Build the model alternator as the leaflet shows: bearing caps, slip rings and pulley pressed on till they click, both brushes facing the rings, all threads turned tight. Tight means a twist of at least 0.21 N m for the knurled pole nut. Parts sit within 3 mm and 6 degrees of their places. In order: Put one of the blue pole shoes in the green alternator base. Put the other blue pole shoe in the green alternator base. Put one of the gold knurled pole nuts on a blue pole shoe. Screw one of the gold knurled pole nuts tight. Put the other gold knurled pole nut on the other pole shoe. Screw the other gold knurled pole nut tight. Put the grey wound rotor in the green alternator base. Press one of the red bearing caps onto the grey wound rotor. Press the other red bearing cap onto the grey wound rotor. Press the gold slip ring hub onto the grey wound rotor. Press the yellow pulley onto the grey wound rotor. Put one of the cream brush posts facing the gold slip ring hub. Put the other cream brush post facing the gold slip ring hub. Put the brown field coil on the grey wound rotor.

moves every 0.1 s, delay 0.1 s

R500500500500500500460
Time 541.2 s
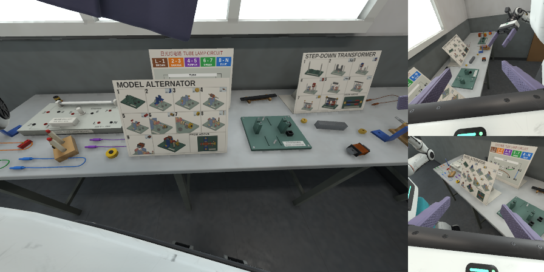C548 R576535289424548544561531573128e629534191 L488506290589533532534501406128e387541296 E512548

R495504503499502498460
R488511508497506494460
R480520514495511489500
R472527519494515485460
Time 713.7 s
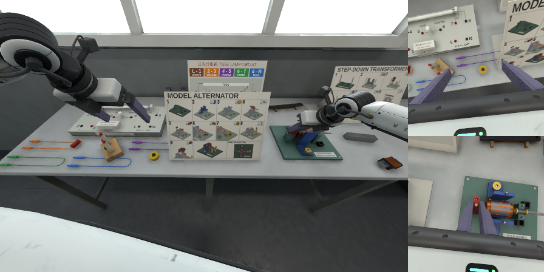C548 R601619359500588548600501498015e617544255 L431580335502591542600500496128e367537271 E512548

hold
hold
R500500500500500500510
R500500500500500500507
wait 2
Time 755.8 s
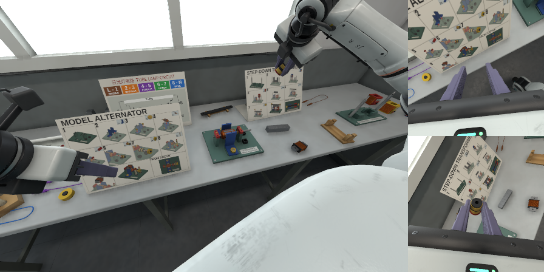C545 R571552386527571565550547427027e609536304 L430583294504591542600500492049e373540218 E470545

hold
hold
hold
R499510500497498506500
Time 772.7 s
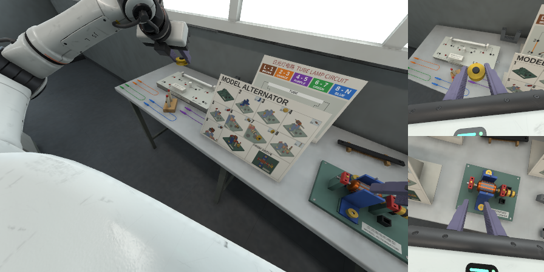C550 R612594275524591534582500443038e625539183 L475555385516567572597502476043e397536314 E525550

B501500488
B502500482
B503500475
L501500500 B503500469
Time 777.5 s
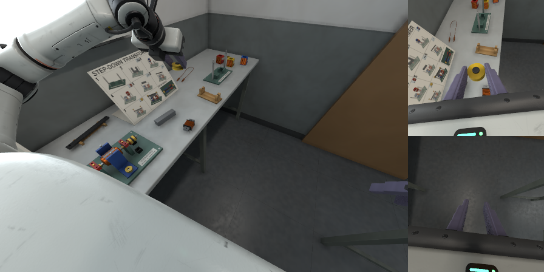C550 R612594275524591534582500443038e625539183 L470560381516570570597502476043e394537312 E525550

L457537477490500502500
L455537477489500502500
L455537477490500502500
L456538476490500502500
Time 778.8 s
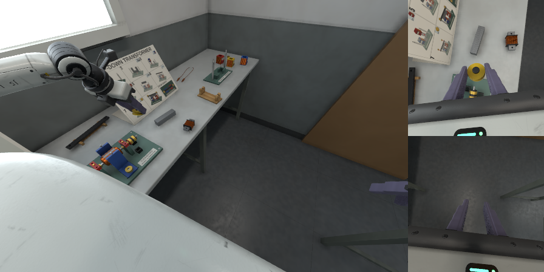C550 R612594275524591534582500443038e625539183 L428595359511589544597500475043e367535276 E525550

L499500500494500504500
L498501499488501507500
L498503498482503511500
L497502496478504514500
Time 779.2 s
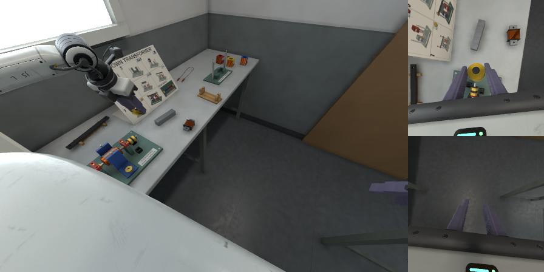C550 R612594275524591534582500443038e625539183 L427595359505594533596504474043e369537282 E525550

L497501495476504516500e534509550
L496501495475504516500e538504547
L496501495475504516500
L497503495475504516500e545498540
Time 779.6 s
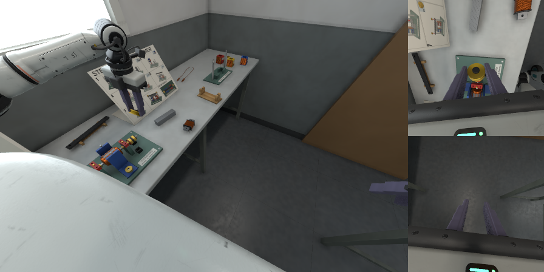C550 R612594275524591534582500443038e625539183 L425596357485599497593513465043e383540302 E525550

Re501500500 L497507495476504516500e545487533
Re501500500 L497508497478504515500e545479528
L496519498482503513500e544484522
L496536498485503510500e543499519
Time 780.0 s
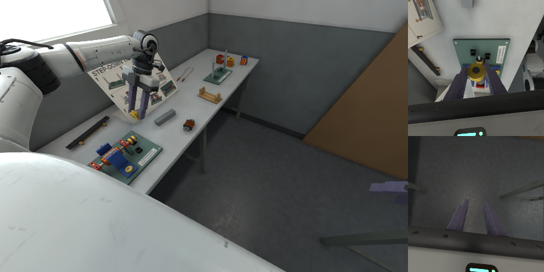C550 R612594275524591534582500443038e625540183 L424600355463586465587519453043e403536317 E525550

L496546497489502507500e534513512
L496546496495501504500
L496537495499501502500
L497526495
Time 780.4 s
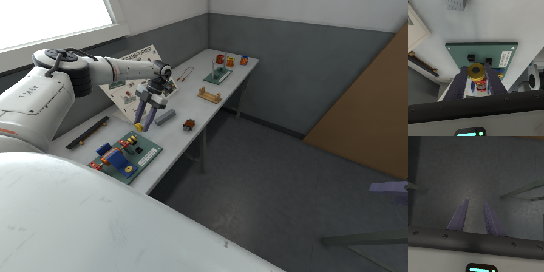C550 R612594275524591534582500443038e625540183 L423618353454576454584520449043e418540323 E525550

L498515497
L499506499
hold
hold
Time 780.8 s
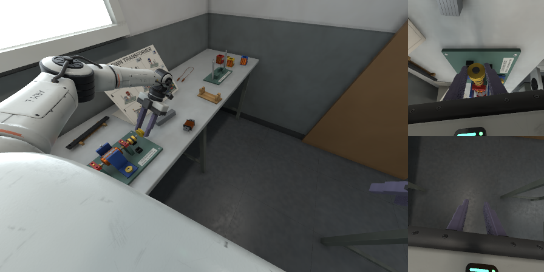C550 R612594275524591534582500443038e625540183 L422624352454576455583520449043e418543323 E525550

hold
L499500499
L498499497
L498499497499499500500
L498499497
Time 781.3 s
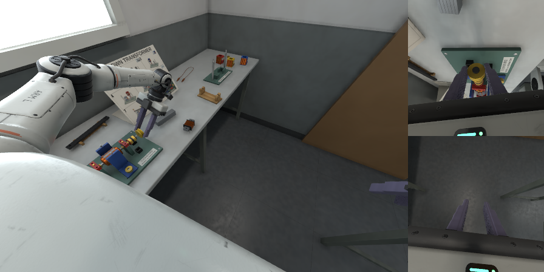C550 R612594275524591534582500443038e625540183 L421623352454576455583520449043e417543323 E525550

L499500497
L498500497500500501500
L498500497
L497500496
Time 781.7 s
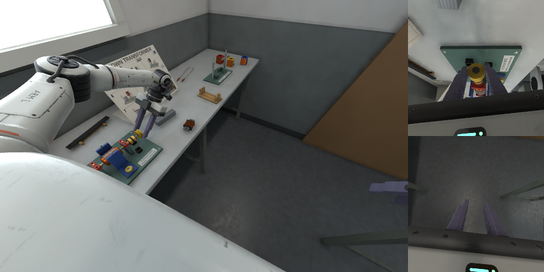C550 R612594275524591534582500443038e625540183 L421623350453576454584520449043e416543323 E525550

L497500495
L497500495
L497499495
L497499495
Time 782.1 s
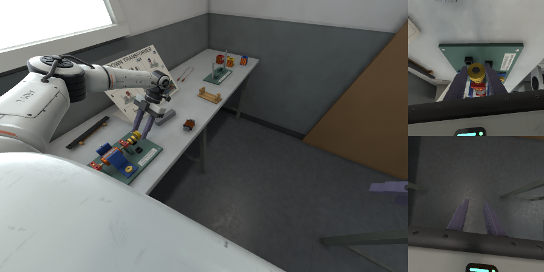C550 R612594275524591534582500443038e625540183 L420623348453576454584521449043e413542322 E525550

L497500495
L497500494
L496500492
L494500490
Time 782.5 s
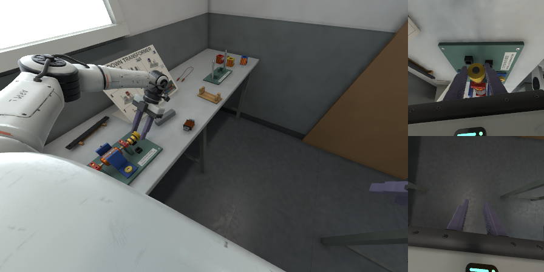C550 R612594275524591534582500443038e625540183 L419623347454577456583521449043e411542321 E525550

L493500489
L492500487
R499499499 L490500485
L500499499500500500500
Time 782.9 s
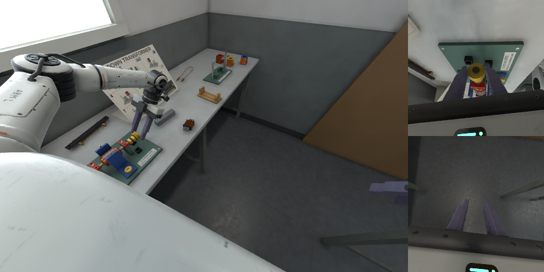C550 R612594275524591534582500443038e625540182 L419623347454578457583521449043e409541320 E525550

L500499499
R500499498
hold
R501500499 L499499498
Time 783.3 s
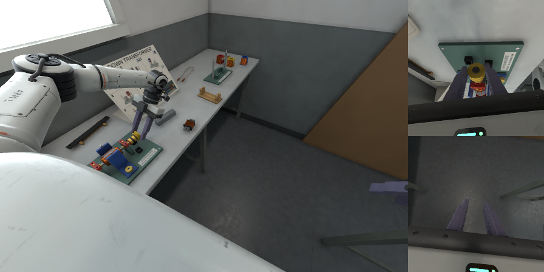C550 R612594275524591534582500443038e625540183 L419623347454578457583521449043e409541320 E525550

hold
R500500499 L500500500500500500500
hold
hold
hold
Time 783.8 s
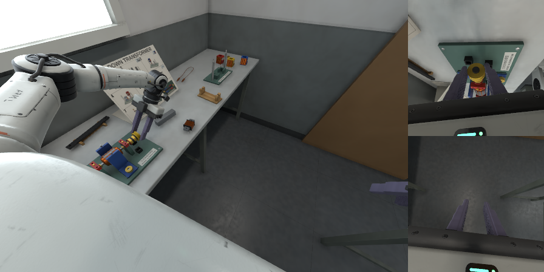C550 R612594275524591534582500443038e625540183 L419623348455578457583521449043e409541320 E525550

L500500500500500500511
hold
hold
hold
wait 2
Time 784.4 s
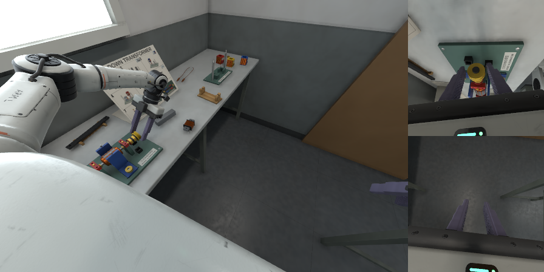C550 R612594275524591534582500443038e625540183 L419623347455578457583521449054e409541320 E525550

L502497501
L507488506499500501500
L512480510
L514477512
L511480511
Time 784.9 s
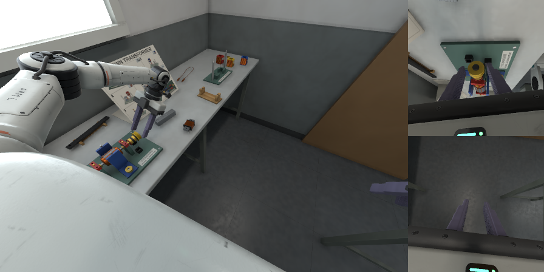C550 R612594275524591534582500443038e625540183 L422619350454577457583521449054e412540322 E525550

L506489506
hold
hold
hold
hold
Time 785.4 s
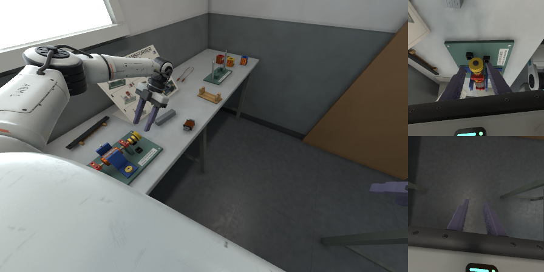C550 R612594275524591534582500443038e625540183 L425613353454577457583521449054e416538323 E525550

hold
L499501500
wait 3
R490498506 L500487501502502498476
R478495512 L501474501504505496500e485477494
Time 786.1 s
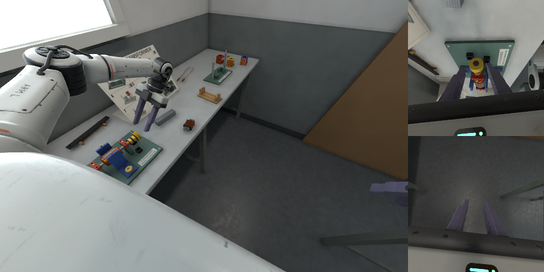C550 R612594275524591534582500443038e625540183 L425613353454577457583521449054e416538323 E525550

R466491518 L509463500507510493500e480470491
R457489522 L520459499509515490500e477471487
R451488524 L536471496511518487500e480481488
R449488523 L548488493512520484500
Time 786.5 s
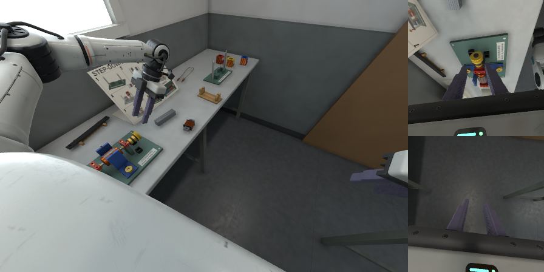C550 R601591281524591534582500443038e626540199 L428601353456584469578519441046e407527319 E525550

R448488523 L554497492513521483500
R448488523e480491565 L554499493515520483500
R449489522e475477557 L551500493516519483500
R452489521e474467547 L549499494516518482500
